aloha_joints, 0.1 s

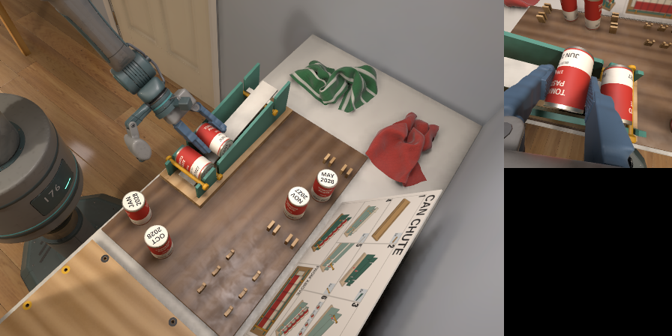R joints -34 28 132 -119 34 -9, 539 193 95, 72 -11 -69, -33 -92 -20, 53. Torso joints 199. Base. Camera 786 -282 885, -13 50 -86, 94 33 5
[-0.586, 0.489, 2.295, -2.071, 0.587, -0.156, 0.59, 0.199, 0.000, 0.000, 0.000]

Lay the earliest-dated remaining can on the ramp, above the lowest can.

[-0.586, 0.510, 2.291, -2.095, 0.594, -0.127, 0.48, 0.199, 0.000, 0.000, 0.000]
